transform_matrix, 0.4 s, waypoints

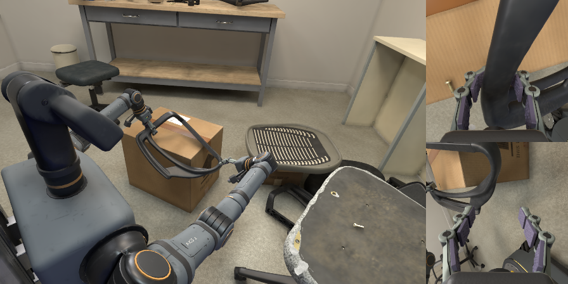R 627 111 453, -4 74 -67, 9 -66 -74, 70. L 541 572 451, 33 -4 -94, 7 -100 6, 37. Camera 13 -425 1166, 57 59 -57, 74 -67 5
right matrix: 0.995 0.089 -0.038 0.627 0.087 -0.663 0.743 0.111 0.041 -0.743 -0.668 0.453; gripper: 0.070
left matrix: 0.940 0.070 0.333 0.541 0.086 -0.996 -0.036 0.572 0.330 0.062 -0.942 0.451; gripper: 0.037

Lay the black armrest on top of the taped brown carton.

left matrix: 0.939 0.065 0.338 0.553 0.050 -0.997 0.055 0.576 0.341 -0.035 -0.939 0.456; gripper: 0.028
